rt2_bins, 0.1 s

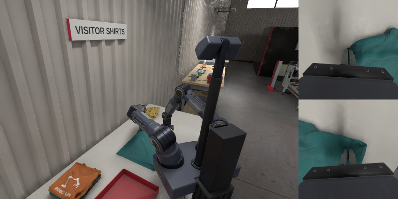R 454 -47 20, -6 -9 -99, -58 -81 10, 5. L 652 140 19, 0 0 -100, -71 -71 0, 3. Base. Camera -596 562 889, 86 -34 -39, -35 -93 4

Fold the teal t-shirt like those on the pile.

0 128 128 128 128 128 128 240 128 128 128 128 128 128 255 128 128 128
